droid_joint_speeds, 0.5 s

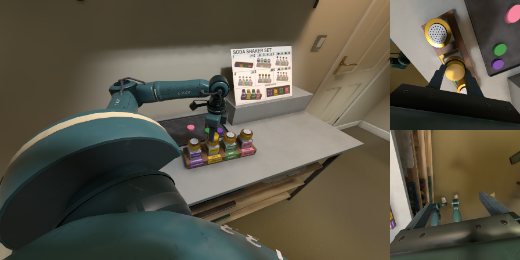R joints 114 39 -101 82 -73 97 -137, 516 -219 280, 0 0 -100, 0 -100 0, 110. L joints 67 76 -64 117 -94 95 -19, 387 354 141, 2 1 -100, 85 52 2, 45. Torso joints 373. Base. Head 54 40. Camera 80 69 511, 45 62 -64, 81 -59 0

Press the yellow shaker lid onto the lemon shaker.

[0.00, 0.00, 0.00, 0.00, 0.00, 0.00, 0.00, 0.00, -0.03, 0.00, -0.01, 0.00, -0.02, -0.03, 0.00, 0.45, 0.000, 0.000, 0.000, 0.000, 0.00, 0.00]
